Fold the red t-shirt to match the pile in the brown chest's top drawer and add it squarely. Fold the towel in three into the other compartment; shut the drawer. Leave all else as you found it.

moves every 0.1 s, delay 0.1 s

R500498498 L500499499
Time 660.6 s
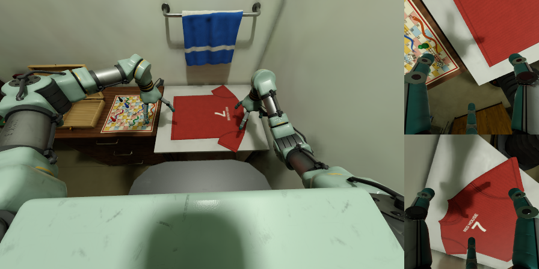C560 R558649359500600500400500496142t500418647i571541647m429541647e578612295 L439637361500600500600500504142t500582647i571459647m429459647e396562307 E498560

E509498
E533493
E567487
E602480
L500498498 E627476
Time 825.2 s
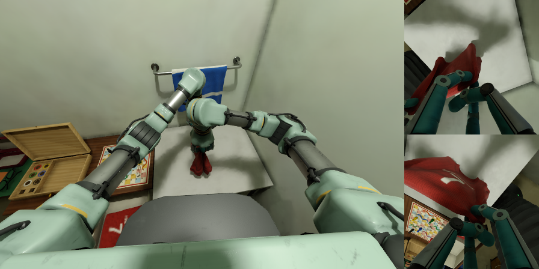C551 R497625328498599512520512403016t500528601i510501644m490500644e565583315 L490625365499600499481500598016t500472601i509498644m490500643e449586309 E497550

Rt500500501 B462523500
B453528501
B447532501
L498497495 B443534501
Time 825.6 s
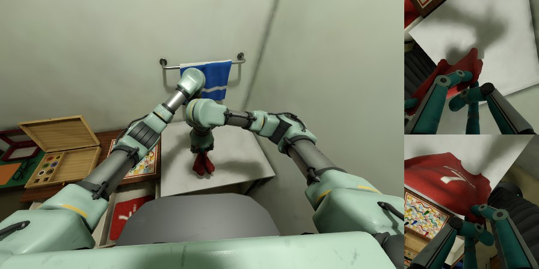C550 R497624328498599512520512403016t500528602i510501644m490500644e566583317 L490624365499600500481500598016t500472602i509498644m490500643e449586311 E497550

Lt500500499 B442535500
Rt500500499 B443534500
Rt500500498 B445533501
Rt500500499 L500499500 B449531501
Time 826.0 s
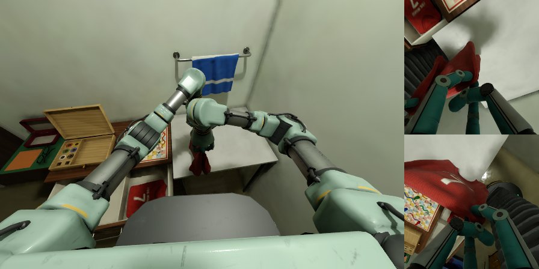C550 R498625329498599512520512403016t500528601i510501644m490500644e566583318 L490624366499600500481500598016t500472601i509498644m490500643e450586312 E497550

B456527500
Rt500500501 Lt500500501 B465521500
Rt500500501 B474516501
Rt500500501 Lt500500501 B484509501
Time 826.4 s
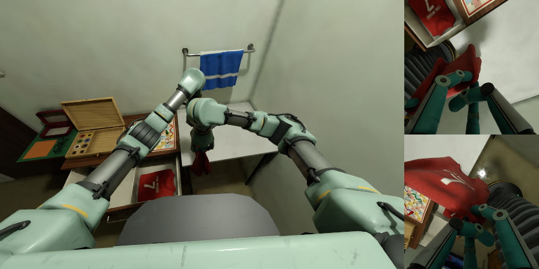C550 R498625330498599513520513403016t500528602i510501644m490500644e567584320 L490624367500600500481500598016t500472602i509498644m490500643e452586314 E497550

hold
hold
Lt500500499
Rt500500499 Lt500500498
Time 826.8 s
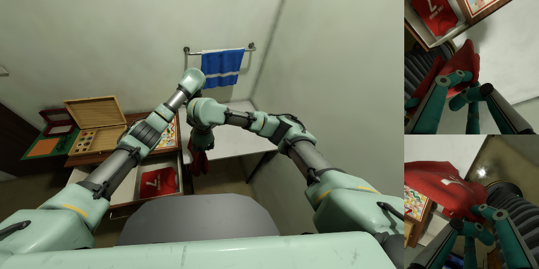C550 R498625329498599512519512403016t500528602i510501644m490500644e566584317 L490625366499600500481500598016t500472602i509498644m490500643e450586311 E497550

Lt500500499
hold
Lt500500501
Lt500500501
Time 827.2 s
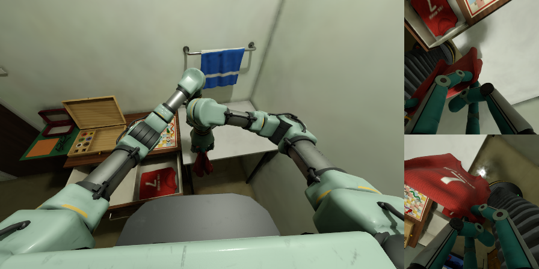C550 R498625329498599512520513403016t500528601i510501644m490500644e566583318 L490624366499600500481500598016t500472601i509498644m490500643e450586312 E497550

Rt500500501 Lt500500501
hold
hold
hold
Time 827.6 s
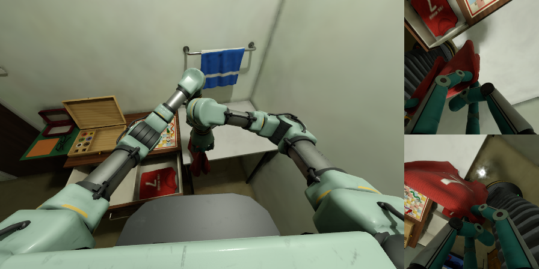C550 R497625329498599512520512403016t500528602i510501644m490500644e566583317 L490624366499600500481500598016t500472602i509498644m490500643e450586311 E497550

Lt500500499
Rt500500499
hold
hold
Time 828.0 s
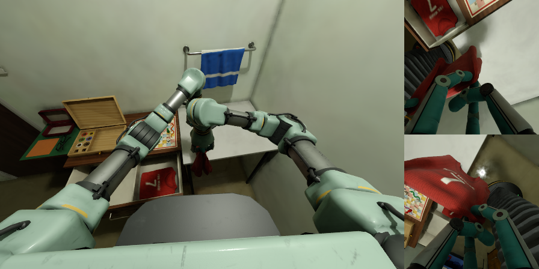C550 R498625329498599512520512403016t500528601i510501644m490500644e566583318 L490624366499600500481500598016t500472601i509498644m490500643e450586312 E497550

hold
Lt500500501 E506501
Rt500500501 E527506
E556513
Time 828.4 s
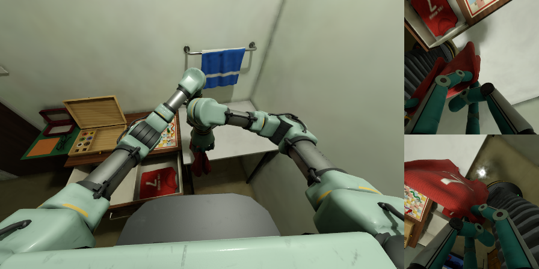C551 R500625329498599512517512402016t500528601i510501644m490500644e568583316 L494624366499600500484500599016t500472602i509498644m490500643e452586313 E499550

E582520
E590522
Lt500500499 E574518
Rt500500499
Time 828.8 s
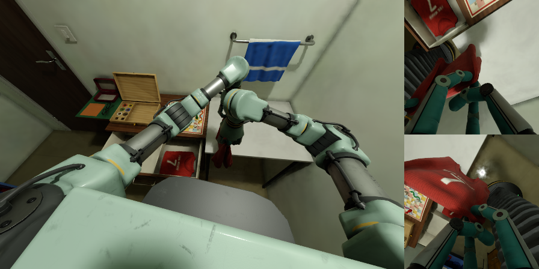C555 R534623324502599512484512402016t500528602i510501644m490500644e594581289 L540622361499600500517500599016t500472602i509498644m490500643e483584324 E518555

hold
hold
hold
Lt500500501
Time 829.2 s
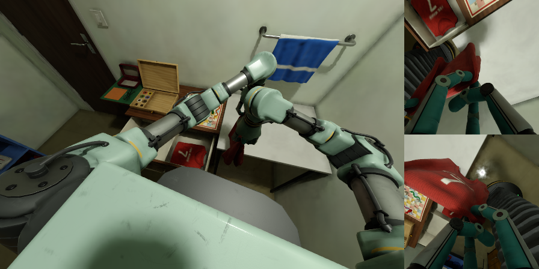C556 R541622321503599512477512403016t500528601i510501644m490500644e598581282 L549622358499600500524500597016t500472601i509498644m490500643e490584325 E522556

Rt500500501
hold
hold
hold
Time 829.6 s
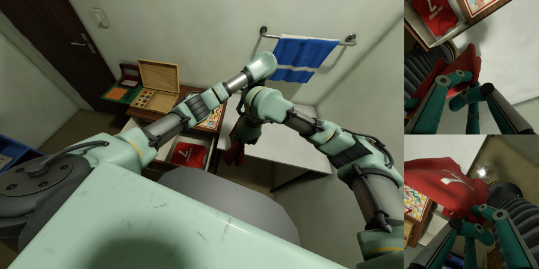C556 R541622321503599512477512404016t500528602i510501644m490500644e598581282 L550622358499600500524500597016t500472602i509498644m490500643e490584325 E522556

Lt500500499
Rt500500499
hold
hold
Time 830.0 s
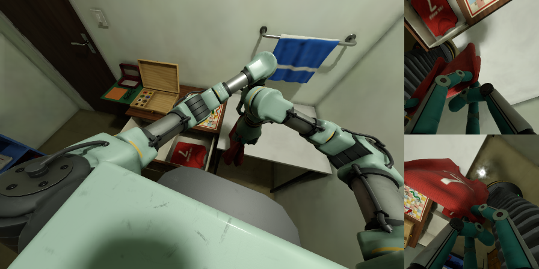C556 R541622321503599512477512404016t500528601i510501644m490500644e598581282 L550622358499600500524500597016t500472601i509498644m490500643e490584325 E522556

hold
Lt500500501
Rt500500501
R499500499 L498499498
R499505499e499509500 L498504498e503506499
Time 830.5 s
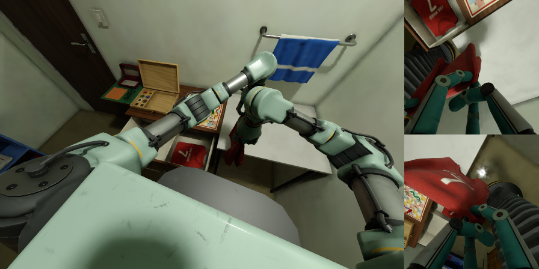C556 R541622321503599512477512404016t500529602i510501644m490500644e598581282 L550622358499600500524500597016t500472602i509498644m490500643e490584325 E522556

R499513499e499517500 L498512498e503514499
R499521499e499524500 L499520498t500500499e503522499
R499523499t500500499e500526500 L499523498e503524499
R499518499e500522500 L499518498e503519500
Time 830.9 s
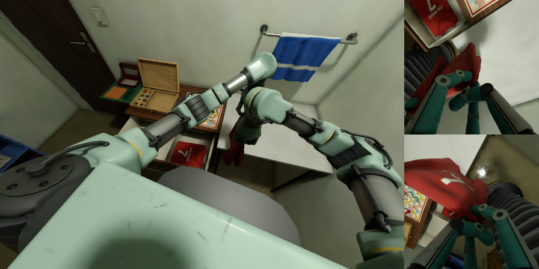C556 R541623321503599512477512404016t500528602i510501644m490500644e598583282 L550622358499600500524500597016t500472602i509498644m490500643e491585325 E522556

hold
hold
L498499498t500500501
Rt500500501
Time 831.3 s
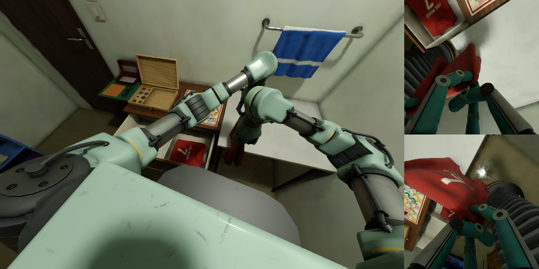C556 R540622321503599512477512404016t500528601i510501644m490500644e598581282 L550622358499600500524500597016t500472601i509498644m490500643e490583325 E522556

R499500499
hold
hold
Lt500500499
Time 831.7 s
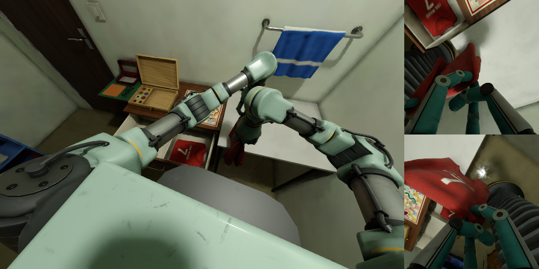C556 R541622321503599512477512404016t500528602i510501644m490500644e598581282 L550622358499600500524500597016t500472602i509498644m490500643e490584325 E522556

Rt500500499
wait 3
Lt500500501
Rt500500501
R498500499 L496500499
R494504499 L493503499
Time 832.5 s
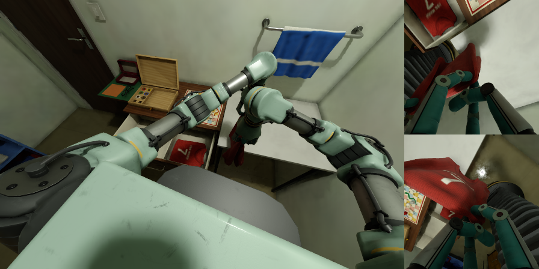C556 R541623321503599512477512404016t500529602i510501644m490500644e598581282 L550622358499600500524500597016t500472602i509498644m490500643e490584325 E522556

R490508499499500500500 L489507499e489505503
R486510499 L486510499t500500499e485506505
R485511500t500500499 L484511499e484507505
R485512500 L484512499e485509503
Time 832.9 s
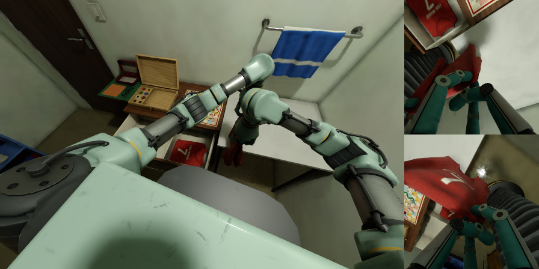C556 R538625321503599511477512403016t500528602i510501644m490500644e595584283 L547624358499600501524500597016t500472602i509498644m490500643e486586327 E522556

R485512500499501501500 L485512499
R486512500 L485512499
R486512499 L485512499t500500501
R486512499t500500501 L485512499
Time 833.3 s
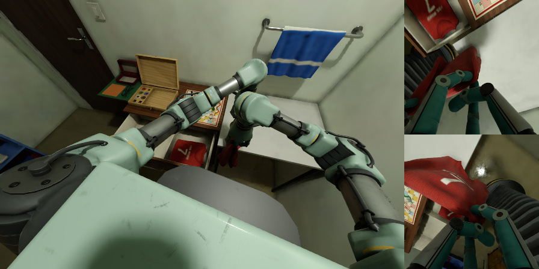C556 R534629322503599510476510403016t500529601i510501644m490500644e591587283 L543629358500600500524500597016t500472601i509498644m490500643e482589327 E522556

R485512500499500500500 L485512499
R485512500 L485511500
R485512500 L485512500500501499500
R486512500 L486512499t500500499
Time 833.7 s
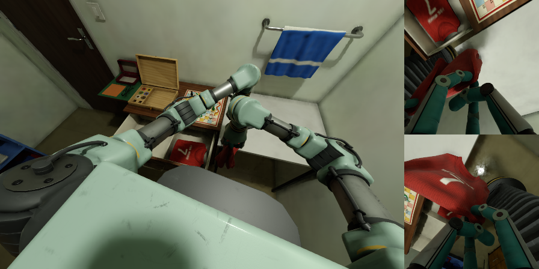C556 R529633322503600509476509403016t500528602i510501644m490500644e587590284 L538633359499600500524500597016t500472602i509498644m490500643e478592327 E522556

R486511500t500500499 L486512500t500500498
R486511500500500501500 L487511500t500500499
R487511501 L487511501
R488511502 L487511501t500500501
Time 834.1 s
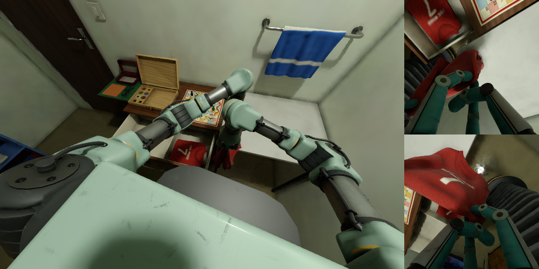C556 R525637322502600509476509403016t500529601i510501644m490500644e583593284 L535637359500600500525500597016t500472601i509498644m490500643e474596326 E522556

R487511502500500500500e484514498 L487511501t500500501
R487511502t500500501e483514498 L487511501t500500501
R487511501 L487511502
R488511502 L487511502
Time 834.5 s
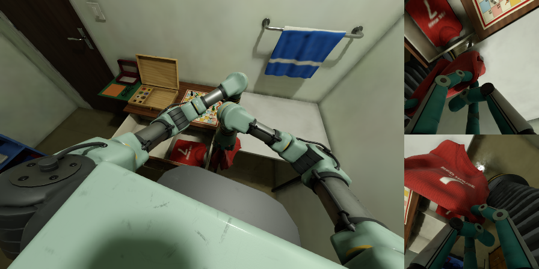C556 R521641323502600508476509403016t500529602i510501644m490500644e579597284 L531641360500600500525500597016t500471602i509498644m490500643e471599325 E522556

R488511501 L487511502
R488511502 L488510501t500500499
R487511502t500500499 L487511501
R488511502 L487511501
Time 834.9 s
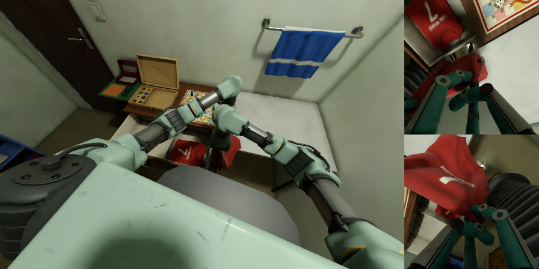C556 R518645324502600508476509403016t500528602i510501644m490500644e574600283 L527645361500600500525500597016t500472602i509498644m490500643e468601325 E522556

R488511502 L487511502
R488511501 L487511502
R488511501 L488511501t500500501
R488511502t500500501 L488511501
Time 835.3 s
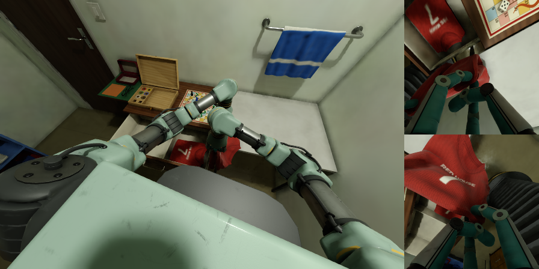C556 R514649325502600508476509403016t500529601i510501644m490500644e570603283 L523649362500600500525500597016t500472601i509498644m490500643e465604324 E522556

R487511502 L488511502e496507495
R488511502 L487511502
R489509501 L489510501
Lt500500499
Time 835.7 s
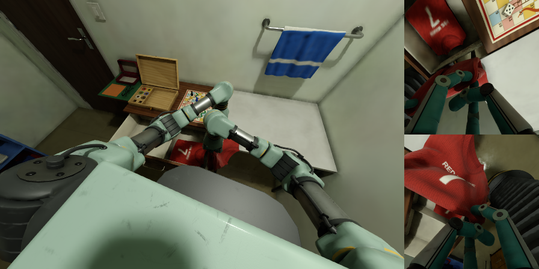C556 R510653326502600508476509403016t500528602i510501644m490500644e566605282 L519653363501600500525500597016t500472602i509498644m490500643e462606322 E522556

Rt500500499
hold
hold
hold
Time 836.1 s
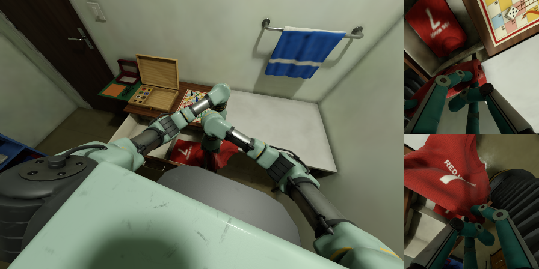C556 R509654326502600508476509403016t500529602i510501644m490500644e565606282 L518654363500600500525500597016t500472601i509498644m490500643e462607322 E522556

Lt500500501
Rt500500501
R502499498 L501498499
hold
L502498499
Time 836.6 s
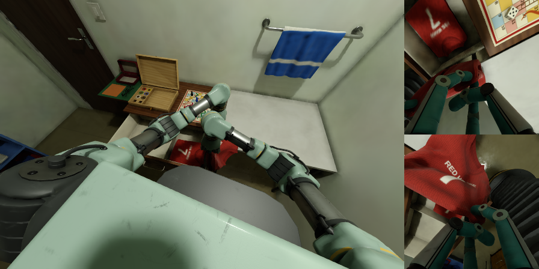C556 R509654326502600508476509403016t500529602i510501644m490500644e565606282 L518654363500600500525500597016t500472602i509498644m490500643e462607322 E522556

R501498499 Lt500500499
Rt500500499
hold
hold
hold
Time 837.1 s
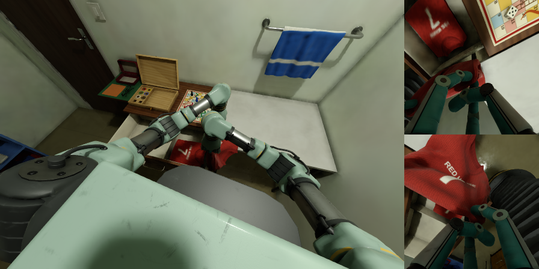C556 R509654326502600508476509403016t500529601i510501644m490500644e565606282 L519654363500600500525500597016t500472601i509498644m490500643e462606322 E522556

R497502499 L496502499t500500501
R493506500t500500501e489506498 L492506500
R489509501e485508497 L488509501
R487510502 L487510502
R487510502 L486510502
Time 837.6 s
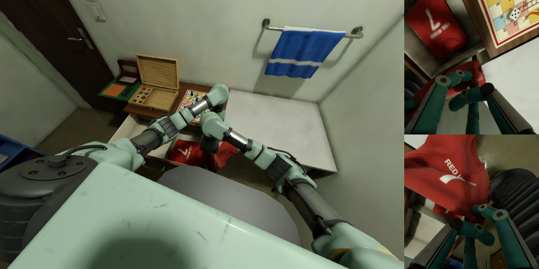C556 R507656327502600508476509403016t500529602i510501644m490500644e561607281 L516657364500600500525500597016t500472602i509498644m490500643e460608321 E522556

R487511502 L487510502t500500499
R487511502t500500498 L487510502
R488511502 L487510501500499501500
R488510502 L487510501
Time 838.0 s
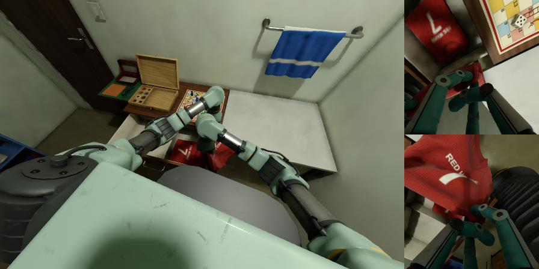C556 R503660328502600508476509403016t500529601i510501644m490500644e557609281 L512660365500600500525500597016t500472601i509498644m490500643e457609320 E522556

R487510502 L487510501
R487510502500501500500t500500501 L487510502500500500500t500500501
R487511502 L487510502
R487511502t500500501 L487511502
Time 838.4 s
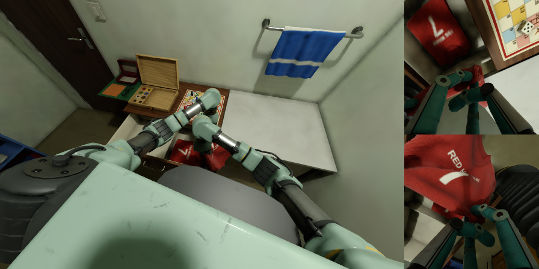C556 R499664329502600508475508403016t500529601i510501644m490500644e552609280 L508664366500600500524500597016t500471602i509498644m490500643e455610320 E522556

R488510501t500500501 L488510501
R491506500 L491507501
R496503500 Lt500500499
Rt500500499 L498500499
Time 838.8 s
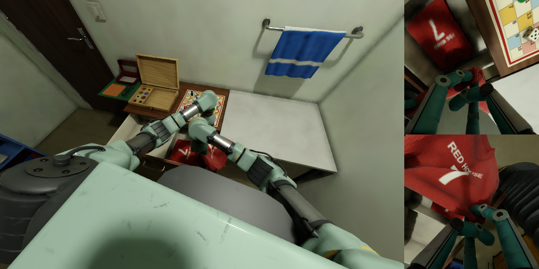C556 R496667330503600508475508404016t500529602i510501644m490500644e549609280 L505667367500600500524500597016t500472602i509498644m490500643e453611319 E522556

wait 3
Lt500500501
Rt500500501
hold
hold
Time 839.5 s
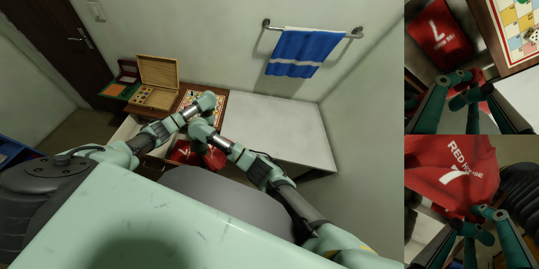C556 R495667330502600508475508404016t500529602i510501644m490500644e548609280 L505667367500600500524500597016t500471602i509498644m490500643e452611319 E522556

hold
Lt500500499
Rt500500499e500504501 L500497499e503503502
Re501507502 Le503507503
R500498498e502511504 Le502510504
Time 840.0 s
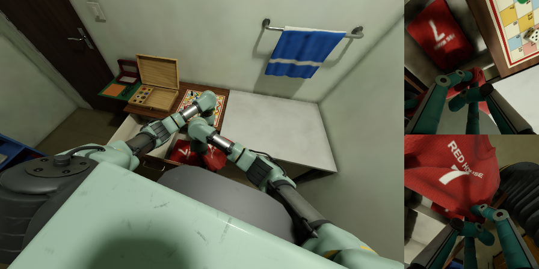C556 R495667330502600508475509404016t500529602i510501644m490500644e548610280 L505667367500600500524500597016t500471601i509498644m490500643e452611319 E522556

Re503512505 L501497498e501512506
Re503513507 Lt500500501e500513507
R501497499t500500501e503514508 Le500514508
R501497499e504515509 Le500515509
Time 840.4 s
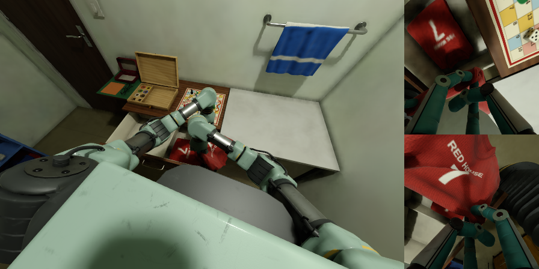C556 R495661330502600508475509404016t500529601i510501644m490500644e549608282 L505661367500600500524500597016t500471602i509498644m490500643e452610321 E522556

Re504516510 Le499516510
Re504516511 Le499516511
Re504515512 Lt500500499e499515512
Rt500500499e504514512 Le498514512
